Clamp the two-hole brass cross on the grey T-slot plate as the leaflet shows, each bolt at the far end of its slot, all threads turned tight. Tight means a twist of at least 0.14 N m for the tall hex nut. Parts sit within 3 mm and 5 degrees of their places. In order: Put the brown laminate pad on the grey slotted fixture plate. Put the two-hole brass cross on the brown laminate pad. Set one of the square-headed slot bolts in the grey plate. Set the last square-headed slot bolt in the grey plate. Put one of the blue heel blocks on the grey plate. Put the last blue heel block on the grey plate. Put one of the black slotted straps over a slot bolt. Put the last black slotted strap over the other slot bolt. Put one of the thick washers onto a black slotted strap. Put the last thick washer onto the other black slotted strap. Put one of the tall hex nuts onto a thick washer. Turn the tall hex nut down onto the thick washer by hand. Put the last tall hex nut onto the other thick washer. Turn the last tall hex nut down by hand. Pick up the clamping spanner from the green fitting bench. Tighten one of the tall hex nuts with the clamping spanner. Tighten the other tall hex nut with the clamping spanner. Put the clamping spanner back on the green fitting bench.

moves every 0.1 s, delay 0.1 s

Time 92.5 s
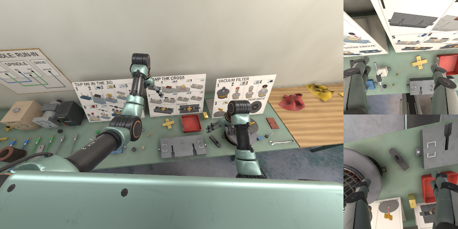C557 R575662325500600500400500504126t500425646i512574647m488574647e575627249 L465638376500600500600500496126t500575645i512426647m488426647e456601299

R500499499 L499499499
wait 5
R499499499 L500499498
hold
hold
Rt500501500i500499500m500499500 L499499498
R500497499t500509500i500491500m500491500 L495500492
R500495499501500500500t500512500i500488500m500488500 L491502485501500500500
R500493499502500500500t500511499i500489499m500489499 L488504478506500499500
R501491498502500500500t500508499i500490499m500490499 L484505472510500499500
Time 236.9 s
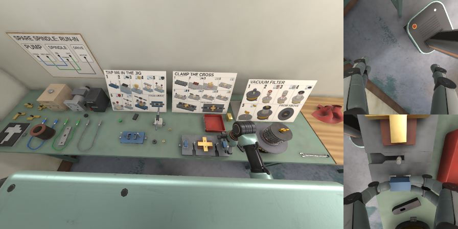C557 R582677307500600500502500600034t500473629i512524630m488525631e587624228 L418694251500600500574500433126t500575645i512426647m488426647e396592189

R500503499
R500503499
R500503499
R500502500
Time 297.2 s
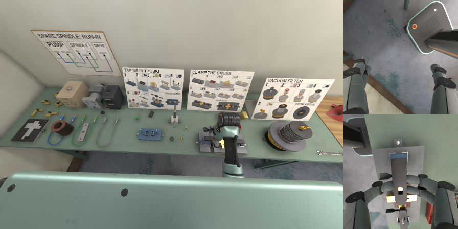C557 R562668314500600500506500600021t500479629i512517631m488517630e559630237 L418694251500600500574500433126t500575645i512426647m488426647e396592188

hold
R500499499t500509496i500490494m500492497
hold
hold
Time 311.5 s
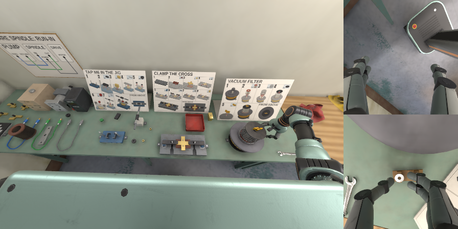C557 R655677326500600500457500590027t500478645i512521646m488522646e616601259 L417694251500600500574500433126t500575645i512426647m488426647e396592188

R500499499
R501499498
R502499498
R503499497
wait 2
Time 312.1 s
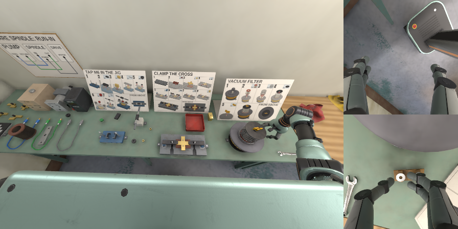C557 R656677325500600500457500590027t500478645i512521646m488522646e616601258 L417694251500600500574500433126t500575645i512426647m488426647e396592188

R500500499
R500502499
R499503500
R499504500
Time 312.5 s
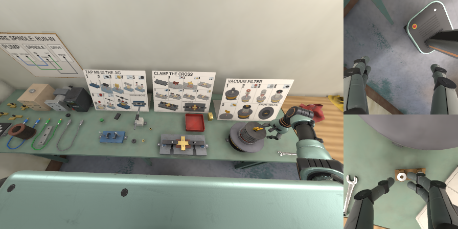C557 R656677325500600500457500590027t500478645i512521646m488522646e616601259 L417694251500600500574500433126t500575645i512426647m488426647e396592188

R500504499
R500504499
R499504499
R499504500
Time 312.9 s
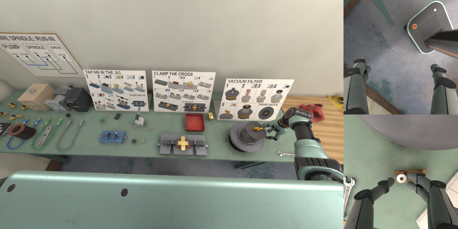C557 R656679325500600500457500590027t500478645i512521646m488522646e615602260 L417694251500600500574500433126t500575645i512426647m488426647e396592188

R499503500
R499503500
hold
R500500499
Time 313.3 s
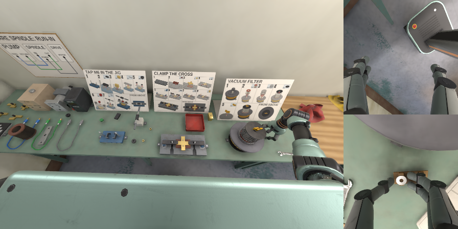C557 R656682325500600500457500590027t500478645i512521646m488522646e614602261 L417694251500600500574500433126t500575645i512426647m488426647e396592188

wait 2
Rt500504500i500496500m500496500
hold
Rt500504500i500496500m500496500
Rt500504500i500496500m500496500
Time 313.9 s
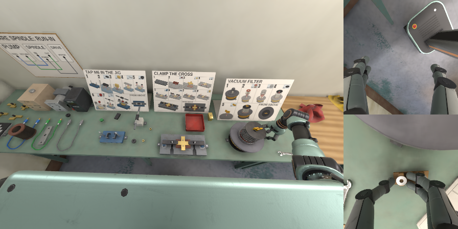C557 R656682325500600500457500590022t500480645i512519646m488519646e614602261 L417694251500600500574500433126t500575645i512426647m488426647e396592188

Rt500504500i500496500m500496500
Rt500502500i500496500m500496500
Ri500499500m500499500
Rt500505498i500497499m500497499
Rt500507497i500496498m500496498
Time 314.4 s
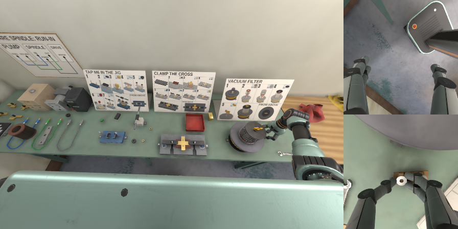C557 R656682325500600500457500590016t500483646i512516647m488516647e614602261 L418694251500600500574500433126t500575645i512426647m488426647e396592188

hold
Rt500507498i500495498m500495498
hold
Rt500506498
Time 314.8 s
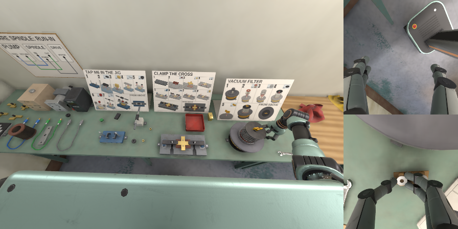C557 R656682325500600500457500590015t500484645i512516646m488516646e614602261 L417694251500600500574500433126t500575645i512426647m488426647e396592188

R499498499
R499493499
R500487499
R498481500
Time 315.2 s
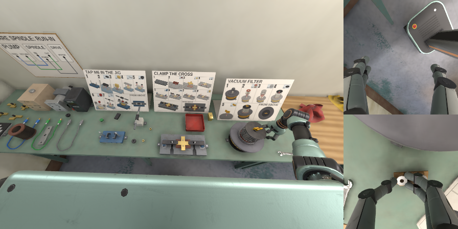C557 R656681325500600500457500590015t500484645i512516646m488516646e615602260 L417694251500600500574500433126t500575645i512426647m488426647e396592188

R495476499
R489469499500502500500
R483462499500504500500
R477453499500506501500
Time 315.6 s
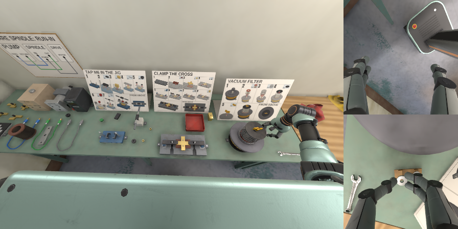C557 R654671325500600500458500591015t500484645i512516646m488516646e618600255 L417694251500600500574500433126t500575645i512426647m488426647e396592188

R474447499500506501500
R473445498500506501500
R471445498500507501500
R467450499500508501500
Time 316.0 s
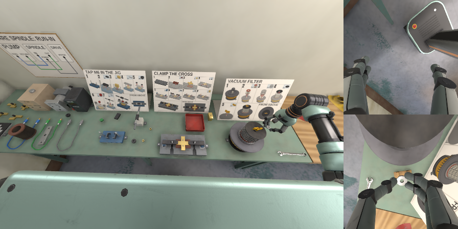C557 R643649325500600500466500594015t500484645i512516646m488516646e626592247 L417694251500600500574500433126t500575645i512426647m488426647e396592188

R461455499500509501500
R453465499500511500500
R446475499500512501500
R443489498504513502500
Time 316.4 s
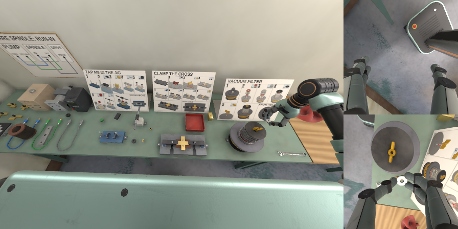C557 R626630325501600501479500598015t500484645i512516646m488516646e629587247 L417694251500600500574500433126t500575645i512426647m488426647e396592189

R445501498508512503500
R453510497508511503500
R464514498507509503500
R476513499505506502500
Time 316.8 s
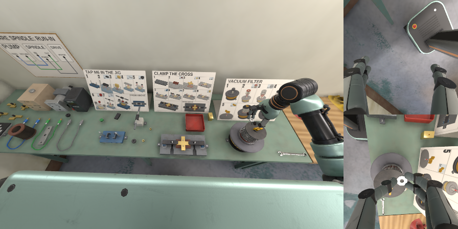C557 R603629324499600510498490600015t500484645i512516646m488516646e624596246 L418694251500600500574500433126t500575645i512426647m488426647e396592188

R485508499503503502500
R493504499
hold
R500499500500500500500
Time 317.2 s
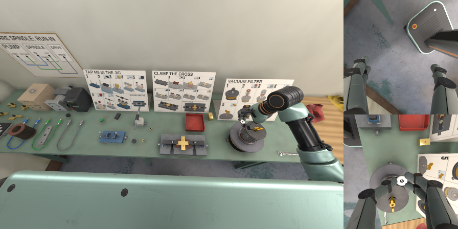C557 R595633324497599515504485599015t500484645i512516646m488516646e620601244 L418694251500600500574500433126t500575645i512426647m488426647e396592188

hold
hold
hold
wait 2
B500507500
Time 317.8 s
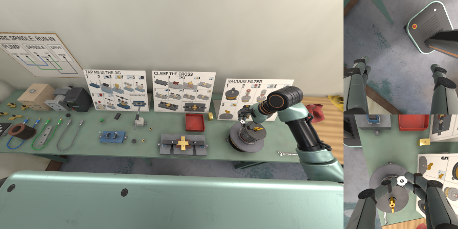C557 R595633324497599515504485599015t500484645i512516646m488516646e619602244 L418694251500600500574500433126t500575645i512426647m488426647e396592188

B500520500
B500534501
R492497499 B500546501
B501555501
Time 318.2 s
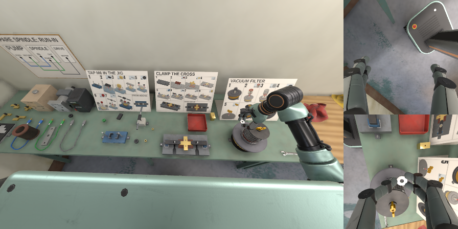C557 R594634324497599515504485599015t500484645i512516646m488516646e616602244 L416693251499600500574501433126t500575645i512426647m488426647e393592189

B501560501
B500560501
B500558501
B500551501
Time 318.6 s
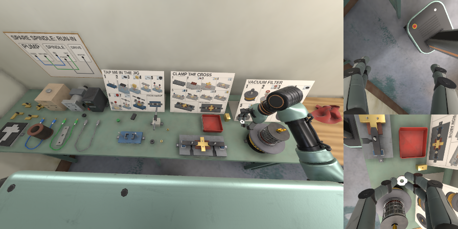C557 R596633324497599515504485599015t500484645i512516646m488516646e620602244 L418694251500600500574500433126t500575645i512426647m488426647e397592188

B500543501
B500530501
B501516500
hold
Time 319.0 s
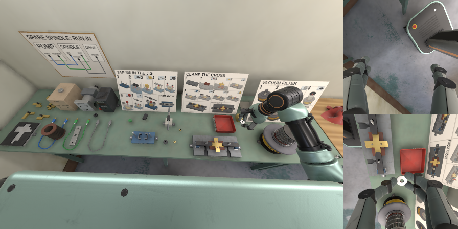C557 R596633324498599515504485599015t500484645i512516646m488516646e622602244 L419694251501600500574499433126t500575645i512426647m488426647e398592188

hold
hold
hold
hold
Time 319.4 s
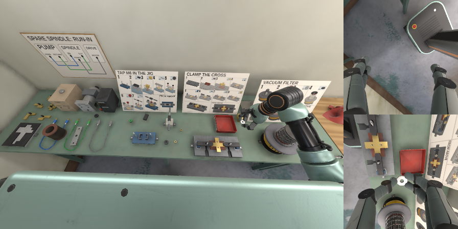C557 R595634324497599515504485599015t500484645i512516646m488516646e618601244 L417694251500600500574500433126t500575645i512426647m488426647e395592188

hold
hold
hold
hold
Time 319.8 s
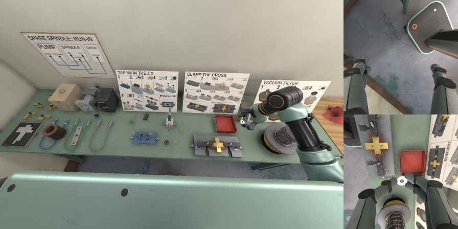C557 R596633324498599515504485599015t500484645i512516646m488516646e620602244 L418694251500600500574500433126t500575645i512426647m488426647e397592188

R500506495499500500500
R498514490498500500500
R497523484497500499500
R497531479495500499500
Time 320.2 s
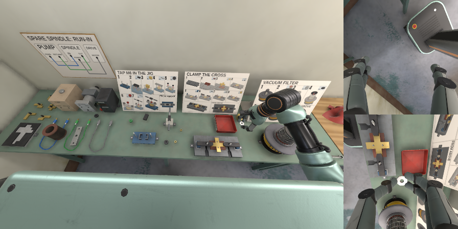C557 R595637322497599513504487599015t500484645i512516646m488516646e619602242 L417694251500600500574500433126t500575645i512426647m488426647e396592188

R496538476494500499500
R496541474494500499500
R497536476495500499500
R498529481496500499500
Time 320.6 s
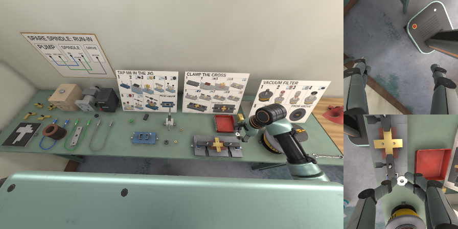C557 R593653312499600505504495600015t500484645i512516646m488516646e614608233 L418694251500600500574500433126t500575645i512426647m488426647e396592189

R498521487497500499500
R499514492
R499510497499500500500
R500509499
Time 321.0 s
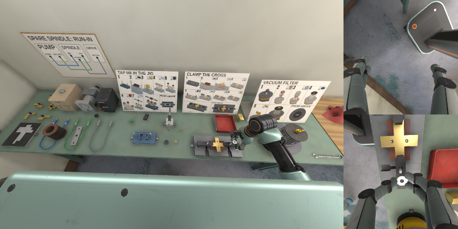C557 R593663306500600501503499600015t500484645i512516646m488516646e609612228 L418694251500600500574500433126t500575645i512426647m488426647e396592189

R500505500
hold
hold
hold
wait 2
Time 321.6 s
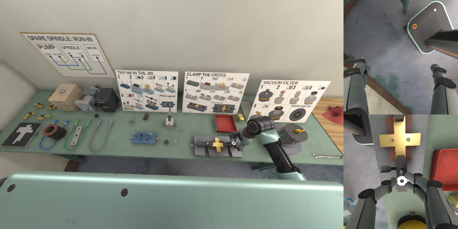C557 R593666306500600500503500600015t500484645i512516646m488516646e607613228 L418694251500600500574500433126t500575645i512426647m488426647e396592189

hold
hold
hold
R500500500
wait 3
R496499500
R492499500
R492499500
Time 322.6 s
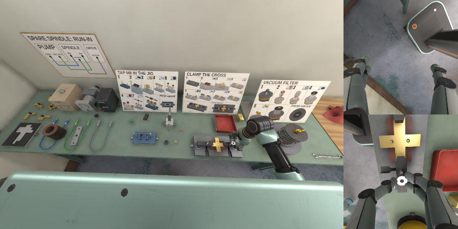C557 R592666306500600500504500600015t500484645i512516646m488516646e606614228 L418694251500600500574500433126t500575645i512426647m488426647e396592189

R493499500500501499500
hold
R499499500500500500500
hold
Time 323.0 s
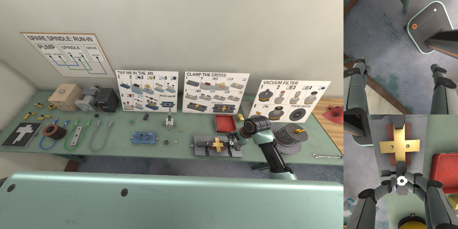C557 R590666306500600500504500600015t500484645i512516646m488516646e603617228 L418694251500600500574500433126t500575645i512426647m488426647e396592189

hold
R500500500
R500502500
R500504499
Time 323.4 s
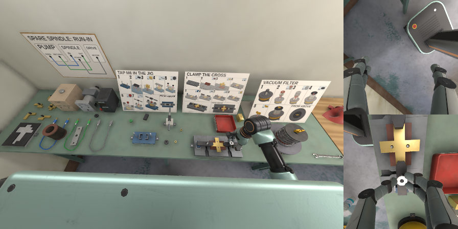C557 R590666306500600500504500600015t500484645i512516646m488516646e602617228 L418694251500600500574500433126t500575645i512426647m488426647e396592189

R500505499
R500505500
R500505500
R500505500
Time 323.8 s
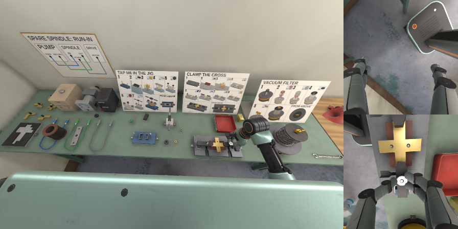C557 R590668306500600500504500600015t500484645i512516646m488516646e601617228 L418694251500600500574500433126t500575645i512426647m488426647e396592189

R500499500
R500499499
hold
hold
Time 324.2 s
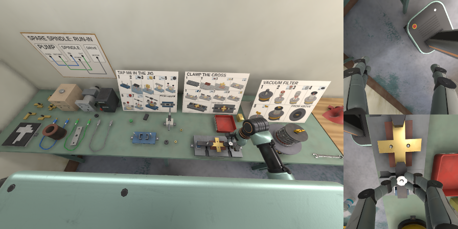C557 R590668306500600500504500600015t500484645i512515646m488515646e601618228 L418694251500600500574500433126t500575645i512426647m488426647e396592189

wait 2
Ri500496499m500496499
Rt500503499i500498500m500498500
Rt500499500i500501500m500501500
Rt500498500i500502500m500502500
Rt500497500i500503500m500503500
